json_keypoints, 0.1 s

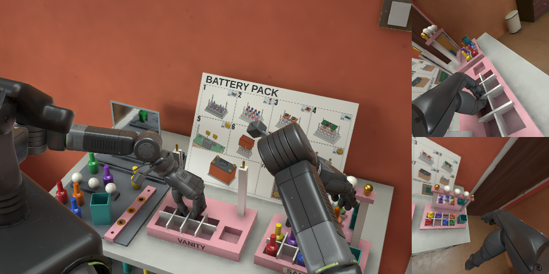R 459 -292 343, -1 0 -100, 96 -26 0, 96, tips 15 -12 123, 21 106 124, 4 106 125, -13 107 122, -28 104 102. L 498 88 45, 1 -7 -100, -37 93 -7, 0, tips 15 -40 124, 23 -54 125, 6 -54 125, -10 -43 56, -22 -42 51. Camera -201 -626 1039, 59 55 -59, 68 -73 -1
{"right": {"points": [459.5, -291.7, 462.9, 402.9, -276.8, 343.1, 514.8, -307.3, 342.6], "thumb": [15.0, -12.0, 123.1], "index": [21.1, 105.6, 124.2], "middle": [4.0, 106.3, 125.3], "ring": [-12.5, 106.7, 121.6], "little": [-28.1, 104.4, 102.2]}, "left": {"points": [496.9, 96.0, 164.9, 494.8, 97.0, 44.5, 502.2, 78.4, 45.9], "thumb": [14.6, -39.8, 124.0], "index": [23.2, -53.9, 125.1], "middle": [6.2, -54.2, 124.9], "ring": [-10.2, -43.1, 56.2], "little": [-21.9, -42.0, 50.6]}}

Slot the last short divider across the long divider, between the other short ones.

{"right": {"points": [459.4, -291.6, 462.9, 402.8, -276.7, 343.1, 514.8, -307.1, 342.7]}, "left": {"points": [497.7, 95.5, 160.9, 495.7, 96.5, 40.5, 503.0, 77.9, 41.9], "thumb": [16.3, -51.7, 119.6], "index": [21.8, -47.3, 122.4], "middle": [5.8, -48.7, 122.4], "ring": [-10.4, -43.4, 56.1], "little": [-21.5, -41.9, 50.5]}}
